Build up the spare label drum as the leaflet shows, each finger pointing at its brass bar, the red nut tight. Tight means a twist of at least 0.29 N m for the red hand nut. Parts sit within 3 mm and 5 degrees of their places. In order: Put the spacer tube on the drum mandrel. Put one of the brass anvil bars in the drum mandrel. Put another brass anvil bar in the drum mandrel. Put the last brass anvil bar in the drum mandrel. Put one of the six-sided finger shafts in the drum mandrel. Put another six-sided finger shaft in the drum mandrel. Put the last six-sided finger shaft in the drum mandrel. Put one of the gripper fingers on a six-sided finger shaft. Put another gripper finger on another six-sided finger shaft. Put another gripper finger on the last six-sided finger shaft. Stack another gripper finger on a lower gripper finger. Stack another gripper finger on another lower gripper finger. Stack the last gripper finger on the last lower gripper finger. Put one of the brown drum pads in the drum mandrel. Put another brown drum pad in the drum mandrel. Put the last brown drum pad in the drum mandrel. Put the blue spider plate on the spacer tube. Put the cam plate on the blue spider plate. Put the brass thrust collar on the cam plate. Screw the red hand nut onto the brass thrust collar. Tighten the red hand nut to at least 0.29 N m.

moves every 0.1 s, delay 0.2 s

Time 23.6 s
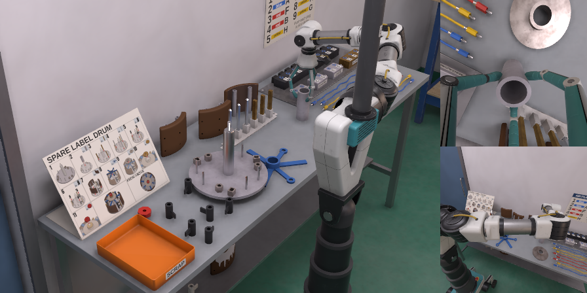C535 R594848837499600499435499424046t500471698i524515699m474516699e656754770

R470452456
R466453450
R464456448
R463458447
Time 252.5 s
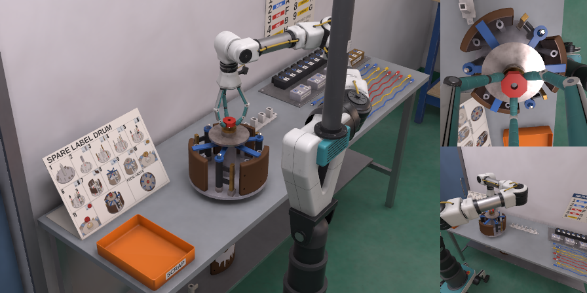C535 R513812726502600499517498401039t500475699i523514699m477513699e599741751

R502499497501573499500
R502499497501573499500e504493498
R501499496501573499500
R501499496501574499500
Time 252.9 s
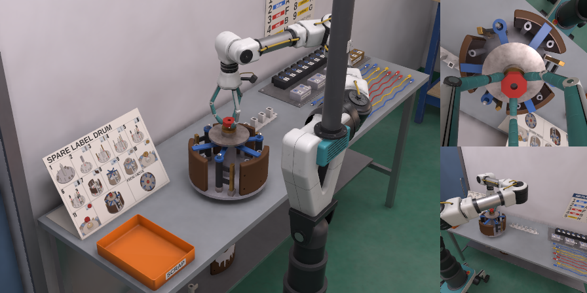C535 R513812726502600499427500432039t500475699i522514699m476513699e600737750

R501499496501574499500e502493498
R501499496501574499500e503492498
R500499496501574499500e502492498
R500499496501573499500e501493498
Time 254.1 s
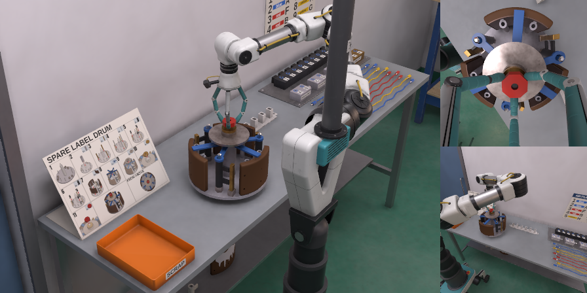C535 R512812725502600499522500598039t500476699i523514699m477515699e599729748

R500499498500531500500
hold
hold
hold
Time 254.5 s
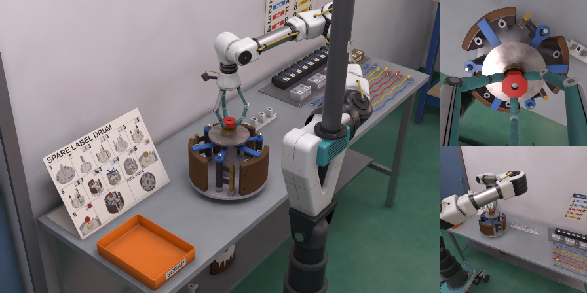C535 R512812725501600499570500572039t500476699i523514699m477514699e599726747

Rt499515496i474489492m527483490
Rt499512497i480492494m520487493
R500499498500496500500t500504499i493497498m507496498
R500499498500490500500t500499500i501500500m499500500
R500499498500477500500t500499500i501500500m499501500e502502501
R500499498500464500500t500498500i501500500m499501500
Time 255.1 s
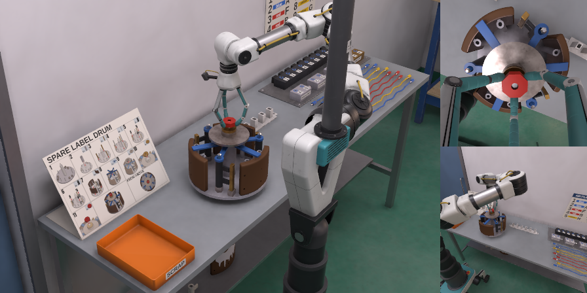C535 R512812725501600499570500571040t500475699i524515699m477515699e599726747

R500499498499449500500t500498500i502501500m499502500
R501499499499437501500t500494500i505502500m496503500
R501499500498430501500t500492500i506503500m494504500e505512504
R501499499499428501500m495502500
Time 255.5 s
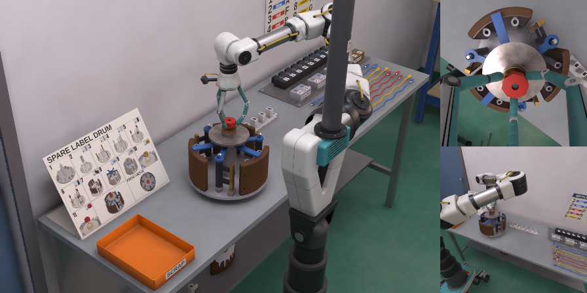C535 R512812725502600499531500595047t500472699i526516699m473516700e599729748

R500498498499427501500i501501500m498500500
R501499498499427500500e502510503
R501499499499427500500
R501499499499427500500t500499501
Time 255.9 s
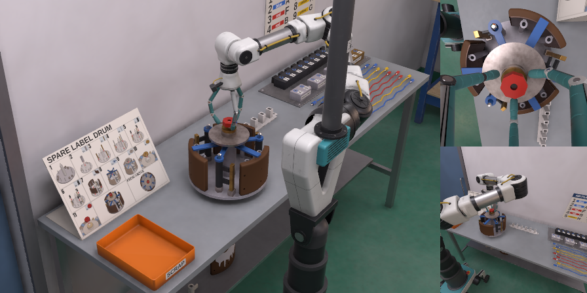C535 R512812725501600499457501590059t500465699i531518699m469519699e600731748

R500498499498427501500e502510503
R500499499498427500500
R500499499499427501500
R500499498499427501500e501509502
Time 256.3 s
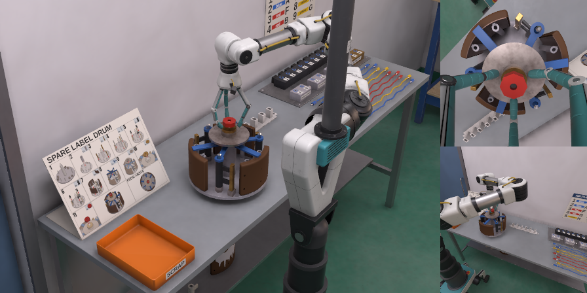C535 R513812725501600498401502514059t500464700i531518699m469518699e600735750

R500499498499427501500
R500498498499427500500e500505501
R500499498499427500500
R500499498499427501500
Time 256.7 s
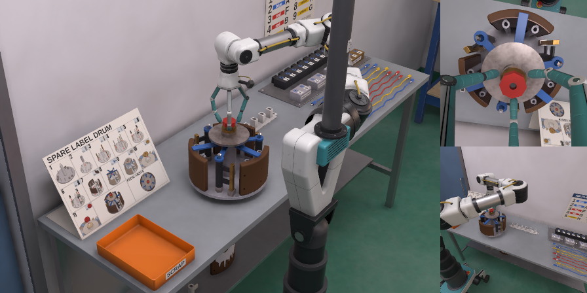C535 R513812725502600498426500433059t500464700i531518699m469518699e599738750

R500499498499427501500e502508502
R500499499499427501500
R500498499499427501500
R500499498499427500500e502509502
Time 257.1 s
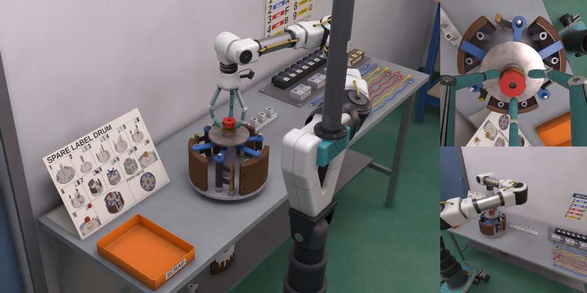C535 R513813725502600499504499400059t500464700i531518699m469518699e599740751

R501499498499427500500
R500499498499427500500e501505501
R500499498498427501500
R500499498498429501500
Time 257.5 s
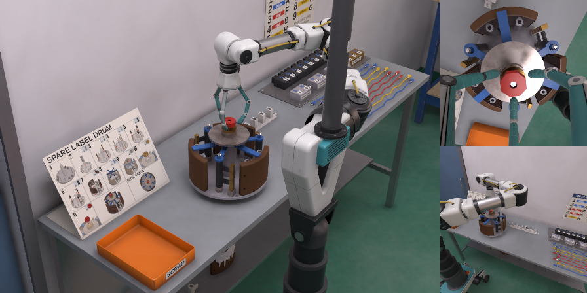C535 R513812725502600499579498439059t500464700i531518699m469518699e599743751

R500499499499440501500e504506501
R500499499500454501500
R500498498500472500500
hold
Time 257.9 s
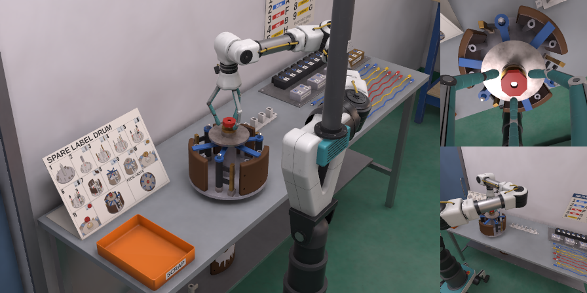C535 R513813725502600499599498514059t500464700i531518699m469518699e599744752

R500499498500496500500
hold
hold
R501499498500502500500t500504500i499498501m502498500
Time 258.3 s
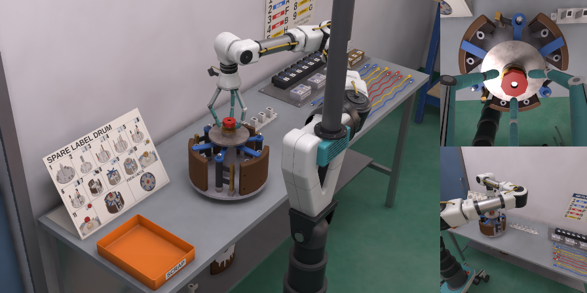C535 R513812725502600499595498531059t500464700i531518699m469518699e599744752

R501499498500505500500t500506500i497497501m504497500
R500499498500508500500t500506499i496497500m504497500
R500499499500513500500t500506500i495498500m504498500
R500499499501524500500t500505500i495498500m505498500
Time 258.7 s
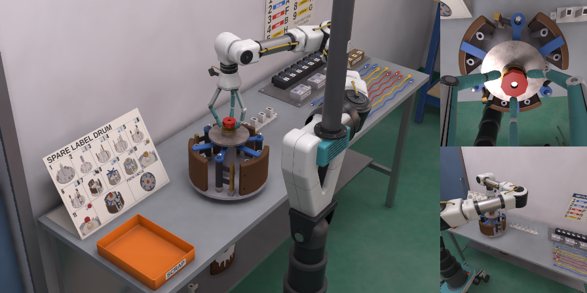C535 R513813725502600499596499527050t500469700i528516700m472516700e599745752

R500499499501537499500t500505500i496498500m505498500
R500498498501551499500t500500499i499500500m504497500e502494499
R501499498501562499500m504497500
R501498498502569500500t500506498i491497498m505496498
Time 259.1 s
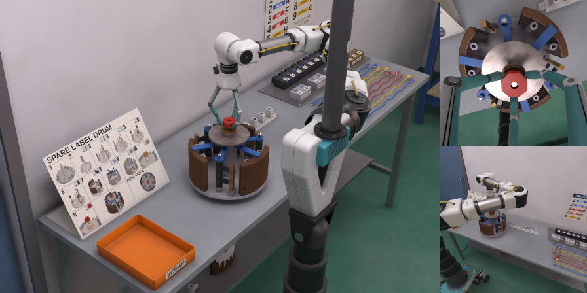C535 R513813725502600499599498488043t500472700i527514700m477514700e599744752

R500499498502571499500t500515497i483490495m514491495e503494499
R499499499502572499500t500522494i477486492m521485491
R500499499501572499500t500523494i477486492m523484491
R501498498502572499500i478485492m522483492e504494499
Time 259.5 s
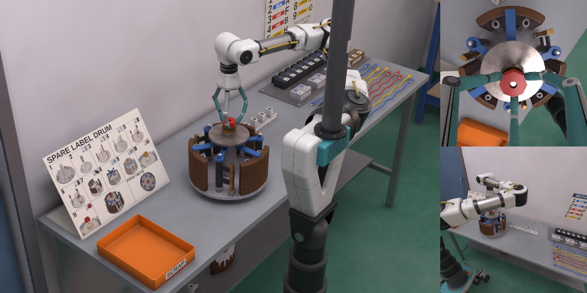C535 R513813725502600499566498425040t500473699i523514699m479514699e599742751

R501498498501572500500t500521494m521483492
R501498498502572499500e504493499
R501498498501572499500
R501498498501572499500e502492498
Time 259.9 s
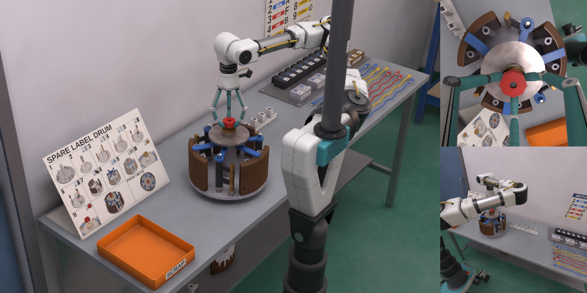C535 R512813725502600499487499401039t500473699i522514699m479514699e599740751

R501499498502572499500
R502498497502572499500i480484492m522482491
R502498497502572499500e503492498
R502498497501572499500
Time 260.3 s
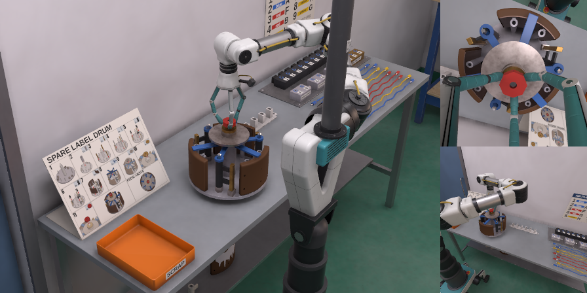C535 R512813726502600499416501446039t500473699i521514699m479514699e599737750

R502498497501572499500
R501498496501572499500e502493498
R501498496501572499500i481483492m522481491e502493498
R501498496501572499500e501491497
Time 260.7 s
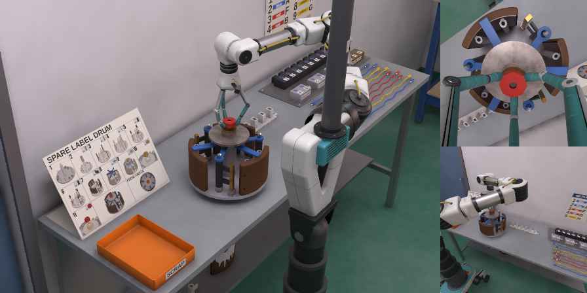C535 R512813726501600499408502539039t500473699i521514699m479514699e600734749

R501498496501572499500e503493498
R501498496501571499500e501491497
R500498495501571499500e500491497
R500498495501572499500i481482492m521481491e500491497
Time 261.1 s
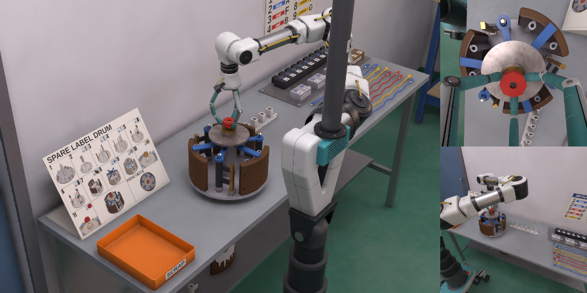C535 R513813726501600499459501591039t500473699i521514699m479514699e600732749

R500498496501570499500e501492497
R499498496501562499500
R499498496501549499500
R499498496501531500500
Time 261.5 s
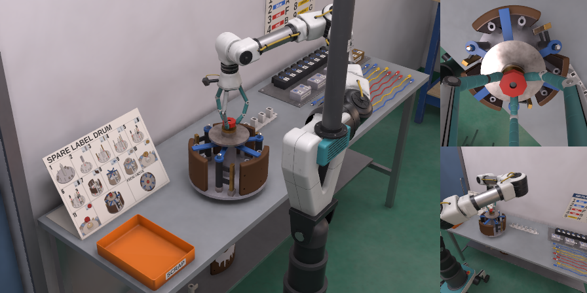C535 R513813726502600499549500587039t500473699i522514699m479514699e600727747

hold
Rm520480491
hold
hold
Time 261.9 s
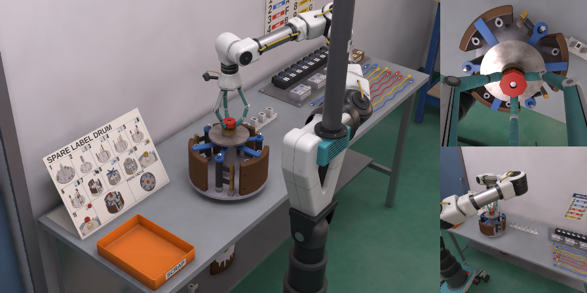C535 R513813726501600500571499571039t500473699i522514699m479514699e600726747

R499498497500496500500t500511498i490491497m510490497
R499498497499490500500t500501500i500500501m501500500
R499498497499477500500t500499500i501500500m499500500
R499498497499463500500t500498500i502500500m499501500e502506502
